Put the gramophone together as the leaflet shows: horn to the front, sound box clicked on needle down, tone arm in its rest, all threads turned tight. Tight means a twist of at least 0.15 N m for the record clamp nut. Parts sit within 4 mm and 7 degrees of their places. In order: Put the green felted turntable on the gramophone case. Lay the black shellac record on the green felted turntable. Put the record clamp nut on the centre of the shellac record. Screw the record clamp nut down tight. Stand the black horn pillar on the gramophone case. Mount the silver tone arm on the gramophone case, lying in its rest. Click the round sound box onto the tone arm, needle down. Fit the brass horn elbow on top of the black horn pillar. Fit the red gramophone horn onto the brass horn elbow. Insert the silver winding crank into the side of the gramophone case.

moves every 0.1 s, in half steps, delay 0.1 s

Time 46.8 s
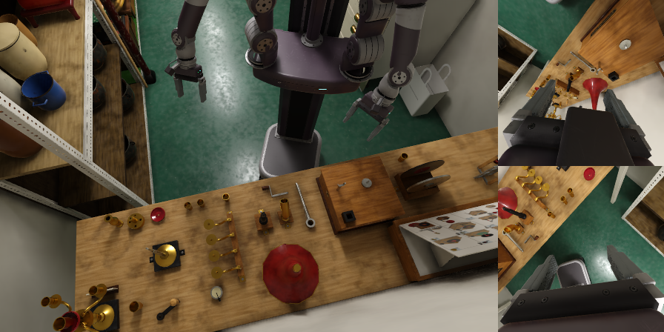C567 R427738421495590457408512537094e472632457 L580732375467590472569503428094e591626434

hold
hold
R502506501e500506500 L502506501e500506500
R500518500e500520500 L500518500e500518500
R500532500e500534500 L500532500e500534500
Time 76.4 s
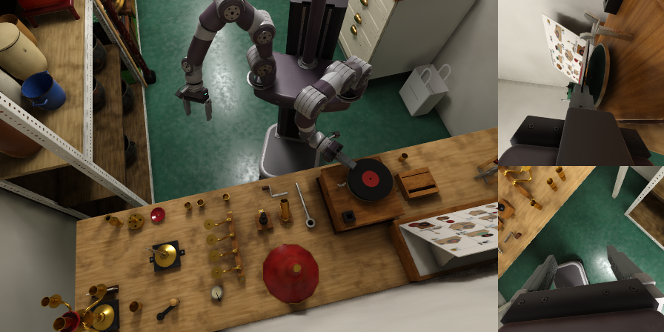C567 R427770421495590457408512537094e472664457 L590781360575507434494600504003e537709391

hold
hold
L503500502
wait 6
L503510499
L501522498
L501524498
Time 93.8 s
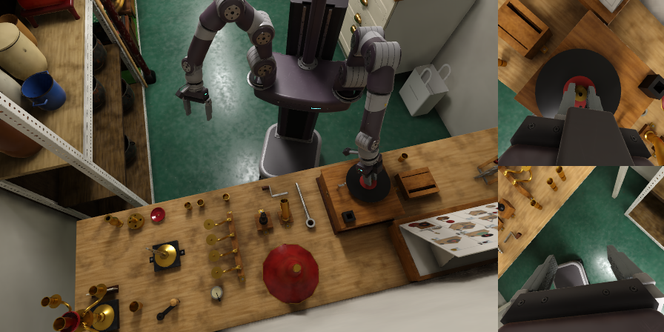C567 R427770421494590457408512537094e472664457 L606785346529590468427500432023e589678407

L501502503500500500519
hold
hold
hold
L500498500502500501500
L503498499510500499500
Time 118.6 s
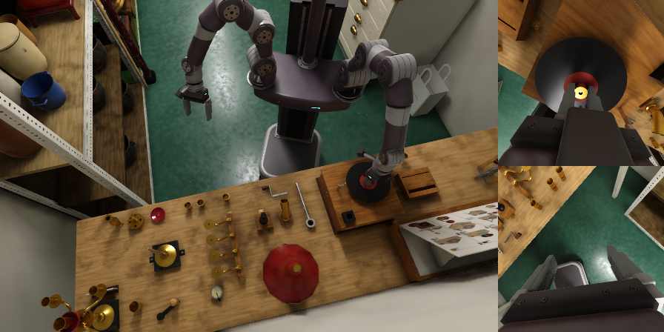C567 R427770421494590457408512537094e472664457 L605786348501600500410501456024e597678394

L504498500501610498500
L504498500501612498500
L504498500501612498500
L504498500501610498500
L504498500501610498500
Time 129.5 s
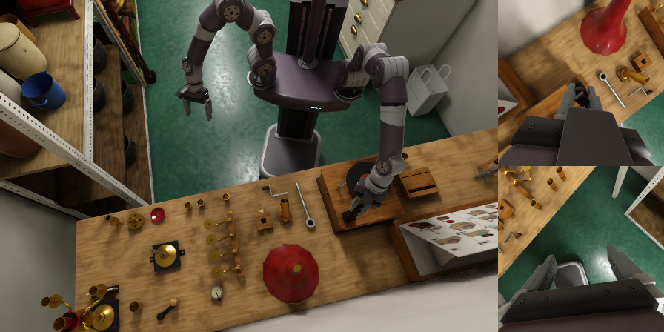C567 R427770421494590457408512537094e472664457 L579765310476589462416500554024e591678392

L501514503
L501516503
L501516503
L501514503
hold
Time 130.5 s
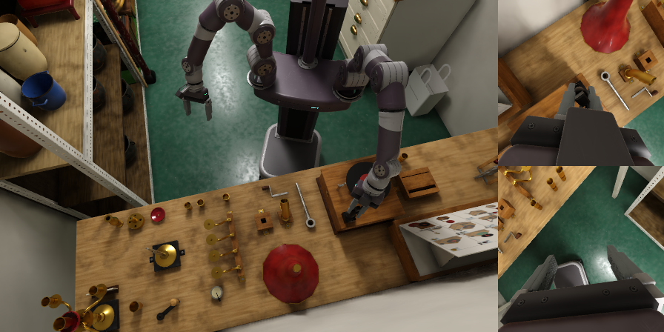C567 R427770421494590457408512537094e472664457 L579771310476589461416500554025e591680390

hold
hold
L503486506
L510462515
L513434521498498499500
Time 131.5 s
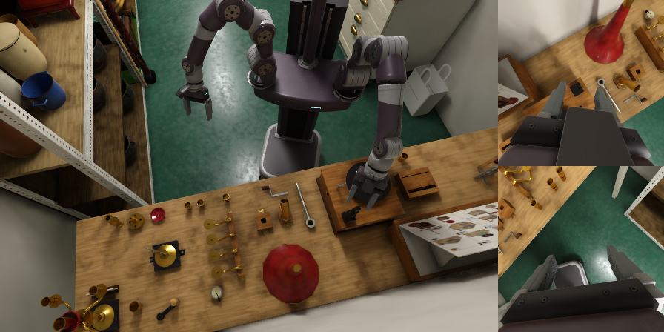C567 R427770421494590457408512537094e472664457 L574746312483583447410509543059e587668404

L451494505490484506500
L454502508492484507500
L446516513493484512500
L434542520494480519500
L429568524497478526504
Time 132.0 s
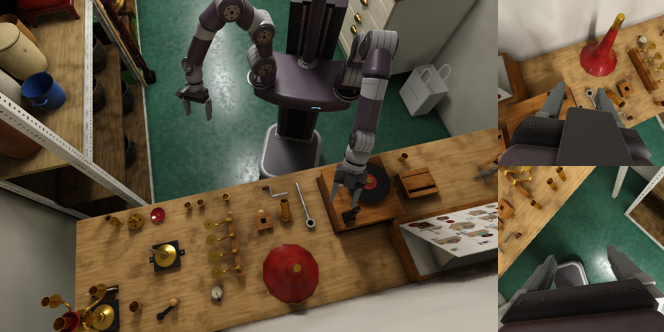C567 R427770421494590457408512537094e472664457 L560750314485577438404503527059e581668406

L434584527501480531500
L447596525503480527500
L459602520505478524500
L466604515504478518500
L477606512502476508500
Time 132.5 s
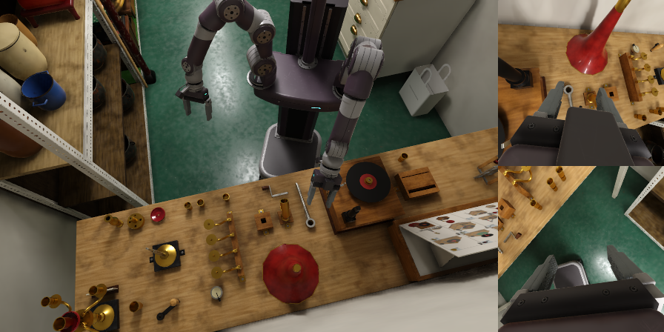C567 R427770421494590457408512537094e472664457 L546775319480574436402481508063e572678397

L487608511500474496504
L496610507498472487500
L504604505498472483500
L510596503500474479500
L511578504500478479500
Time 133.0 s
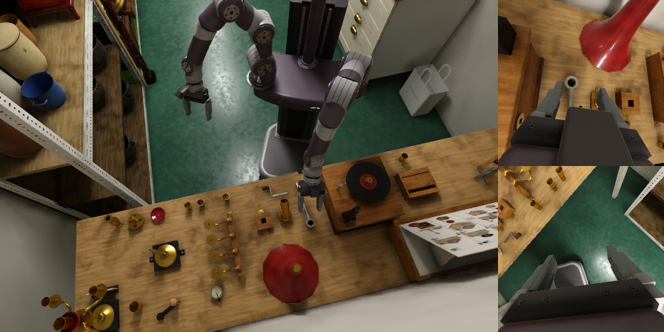C567 R427770421494590457408512537094e472664457 L544803320504575434402491485067e556697385

L511560504500482484500
L507538504499488490500
hold
hold
hold
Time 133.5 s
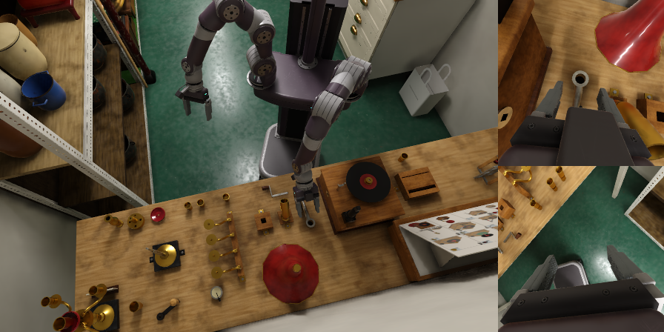C567 R427770421494590457408512537094e472664457 L545812320516574434403499476067e551706383

L504500500
hold
hold
hold
L505514487
L509532473
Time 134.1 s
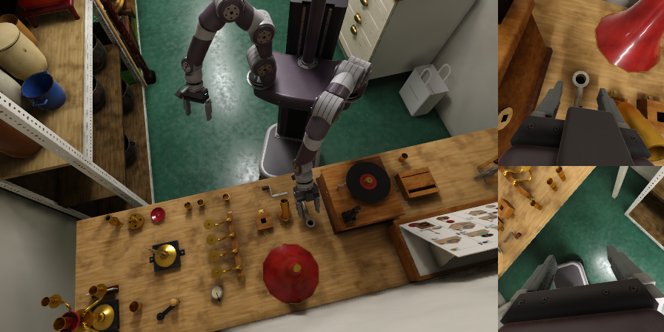C567 R427770421495590457408512537094e472664457 L545812320515574434403499476067e551707382

L513540466
L513540466501500498500
L510532471
L507522479
L506510490499500502500
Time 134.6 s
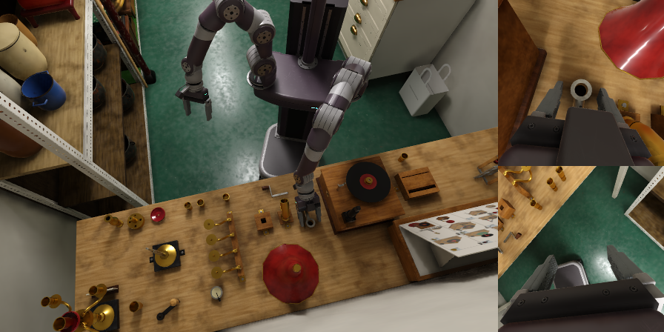C567 R427770421494590457408512537094e472664457 L547822312517574435403500476067e552718377

hold
hold
L502498501500500500460
L502498501500500500460
L502498501500500500460
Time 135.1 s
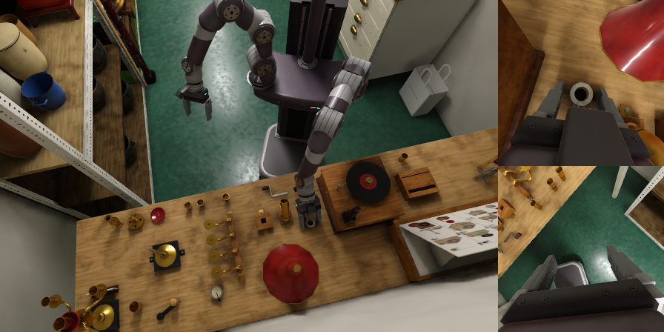C567 R427770421494590457408512537094e472664457 L548823311516574435403500476039e553718377

L502498501500500500490
L502498501500500500490
L502498501500500500490
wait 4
L501476503
L501452503
L506428501
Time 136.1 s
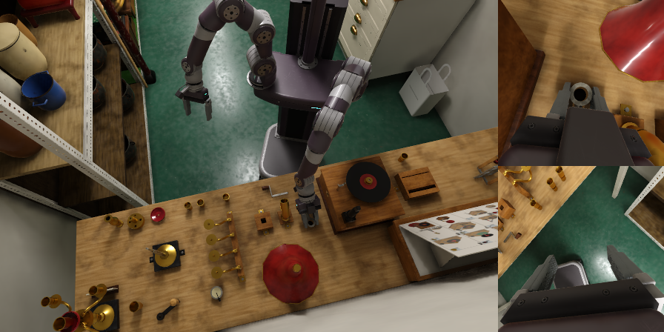C567 R427770421495590457408512537094e472664457 L548820311516574435403500476039e553714377

L512412502
L521400503
L528396504
L529392502502500501500
L526392503
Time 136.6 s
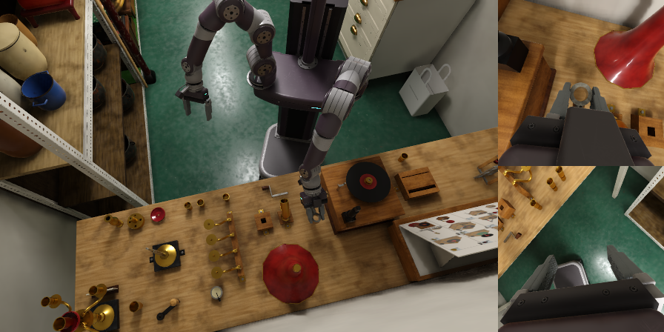C567 R427770421495590457408512537094e472664457 L552796311516574435403500476039e560693384

L522390501
L521392500501500498500
L519392499
L520390497
L524390495502500501500
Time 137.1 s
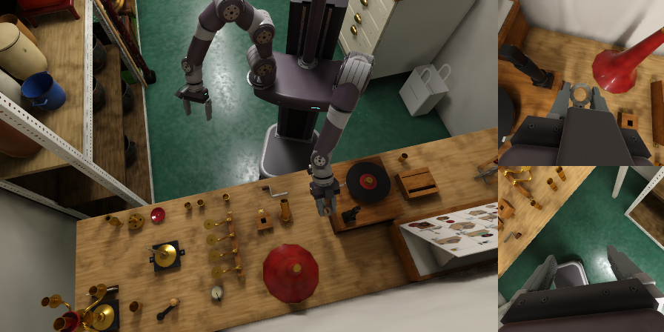C567 R427770421495590457408512537094e472664457 L557768311515575435403500477039e568675395

L531396494502502501500
L550416494
L572440495503502499500
L580478497
L576506499
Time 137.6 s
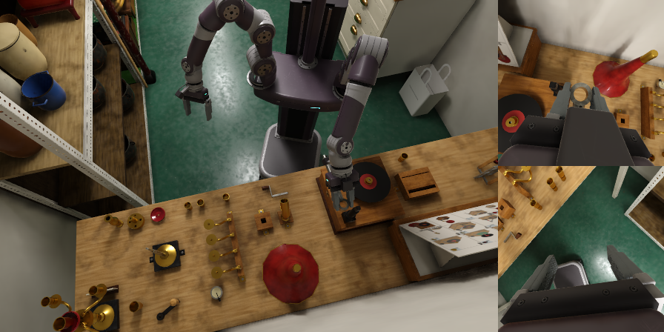C567 R427770421495590457408512537094e472664457 L569747310514575436402500479039e578666403

L560520500
L542518503
L523510504
hold
hold
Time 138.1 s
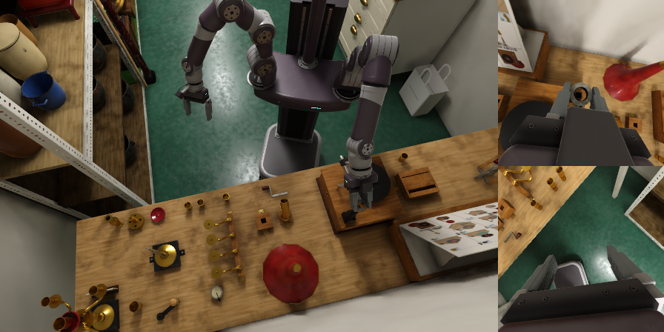C567 R427770421494590457408512537094e472664457 L581751310514576436402500478039e582666402

hold
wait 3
L501516503502502501500
L501530503
L501532503
L501524503
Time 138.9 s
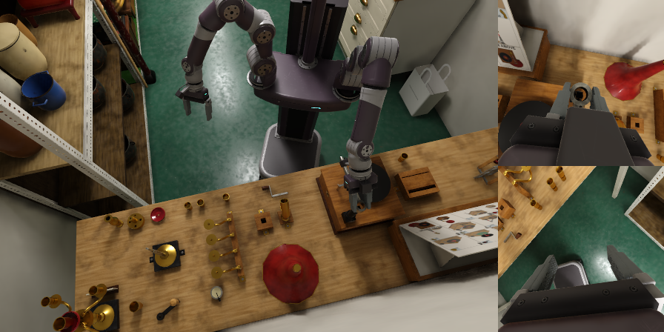C567 R427770421494590457408512537094e472664457 L580755310514576437402500479039e581668399

L501522503
L502522504
L502524504
L501524503
L501526503
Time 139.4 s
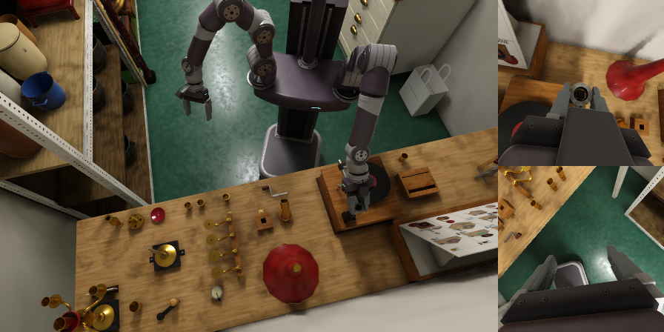C567 R427770421494590457408512537094e472664457 L580762310514576437402500479039e581671396

L500530504
L500536504
L501538503
L502542504
L502542504
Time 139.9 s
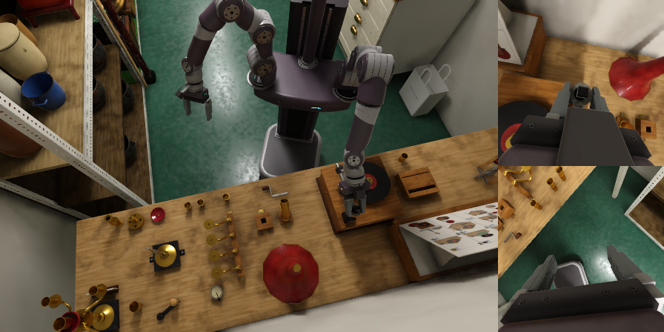C567 R427770421494590457408512537094e472664457 L580771310514576437402500479039e580677392

L501536503499502502500
L501528503
L502514504
L502504504
hold
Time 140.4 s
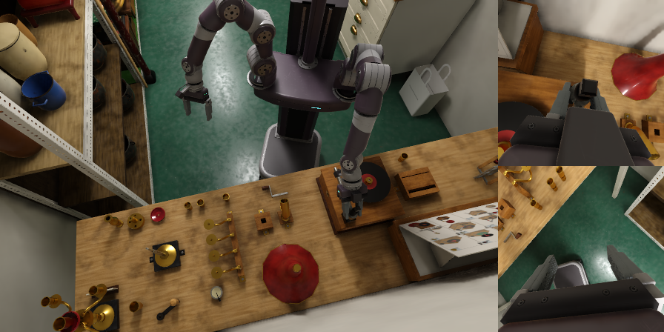C567 R427770421494590457408512537094e472664457 L580779310513576436402500480040e580682390

hold
R506498522 L501502503500498500521
R512498544500498500500 L502500505
R517496567 L499486513
R518496582502498501500 L497466526
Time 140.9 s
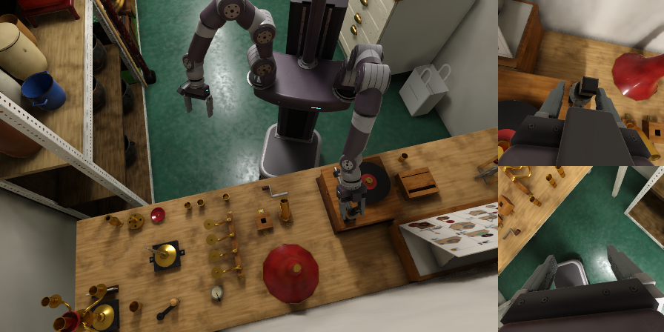C567 R429770429495590457408512536094e474663461 L580778311513576436402500479060e580681391

R516498581 L494450543
R516498569502502501500 L494440552
R513498554 L500440557
R508500539 L509446558
R506500522 L512454553
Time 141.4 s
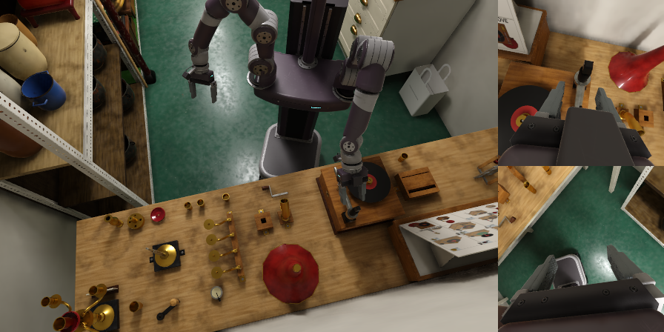C567 R432770445494590457408511537094e477663466 L579764324513575436402499479060e581668405

L512462544
R502498501 L511474534503500499500
L510482524
L505490512
hold
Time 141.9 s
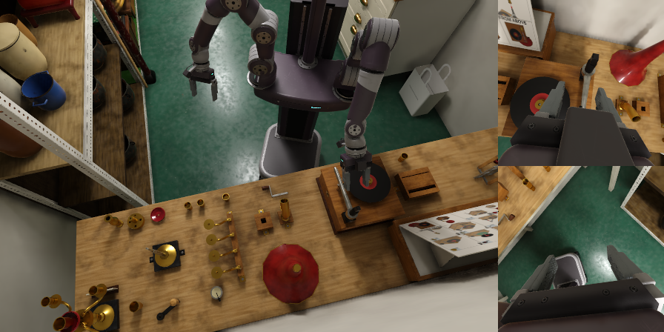C567 R432770446494590458408511537094e477662466 L581757331513576436402500479060e583663414

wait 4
R502498501
hold
hold
R502498501 B502498499
B508491495
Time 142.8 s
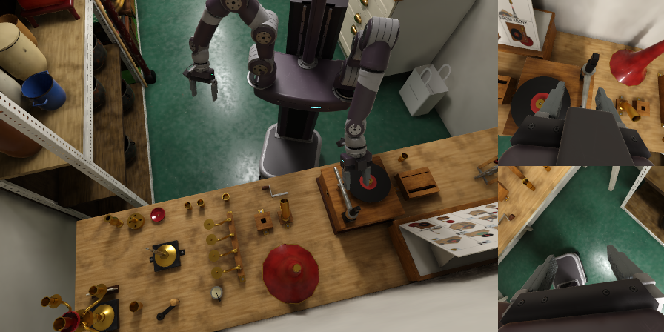C567 R432770446494590458408511537094e477662466 L581757331513576436402500479060e583663414

B517481491
L494500499 B526472486
B534464482
B539458478
B542453477
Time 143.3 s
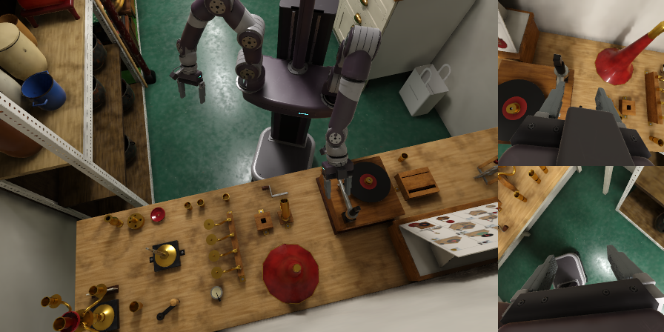C567 R413769442491590458410511542094e459662460 L555757320510576436401500485060e561662402

B543452476
B543453476
B540457478
B535462481
B528470484
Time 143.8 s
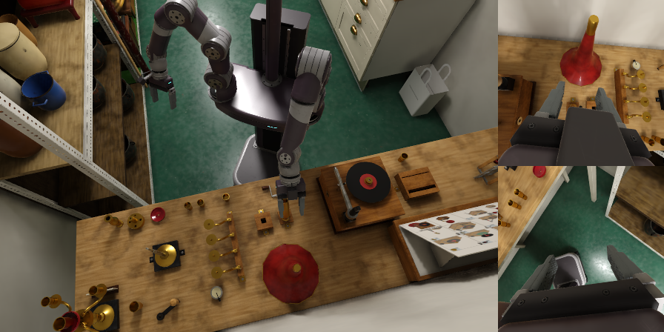C567 R382770438488591459414511549094e430662452 L514758304505576435400500493060e528662386

B520478489
B510488494
L508498502 B505495497
B509493495
B520485491
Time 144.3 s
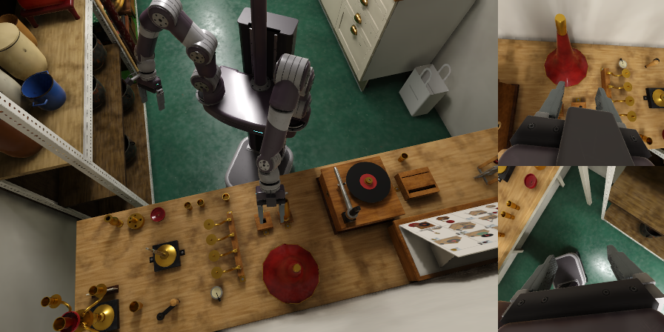C567 R375769438487590459415511551094e422662450 L503757301502576435400500496060e517662381

B531476486
B539469482
B545464478
B549461477
B550460476
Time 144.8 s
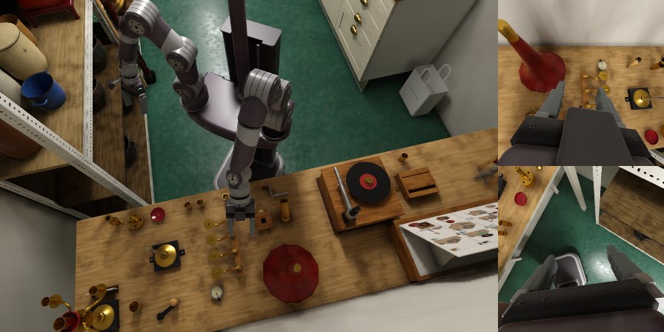C567 R350770433484590460419511557094e399662442 L468757287498576435400500503060e490662367

B549461476
B545464478
B540468481
B533474484
B524481489
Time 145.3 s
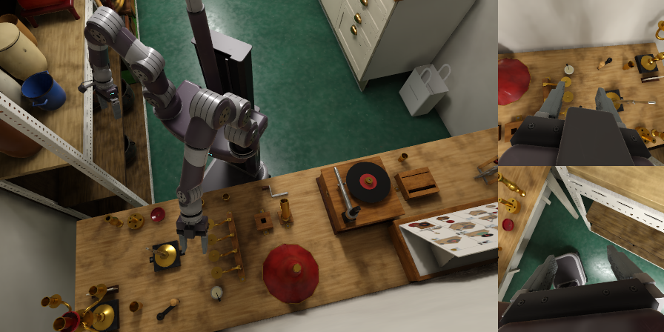C567 R324770430482591462423511563094e374662436 L431758276494576436401500510060e458662354

B513490494
hold
hold
hold
hold
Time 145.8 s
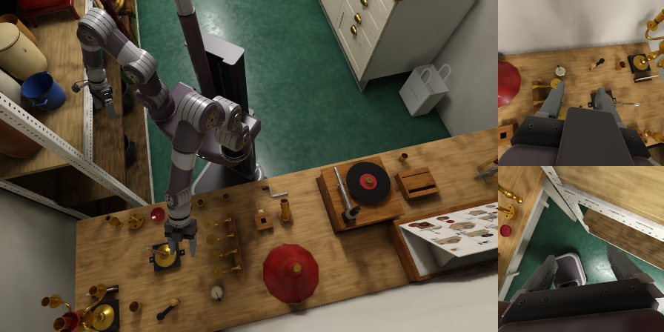C567 R322769430481590462424511564094e370662435 L427757275493576435401500511060e454662352

hold
hold
hold
hold
L526512499503500499500
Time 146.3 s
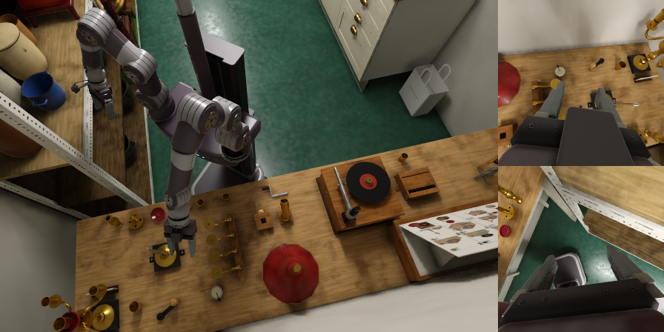C567 R321770430481590462424511564094e370662435 L426757274493576436401500511060e454662352

L551526495504502500500
L577538491505502498500
L593546490508502498503
L600552490508502498500
L600556490511502497505
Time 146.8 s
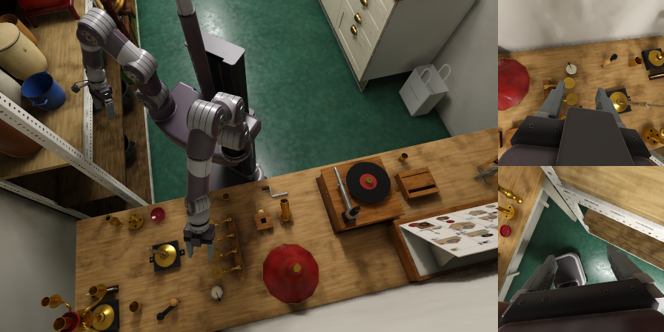C567 R321770430481590462424511564094e370662435 L446768272492580441401500513060e462669350

L597560486514504496500
L589562481515504497509
L559554476515504497500
L531544474515504494500
L517540470515504494500
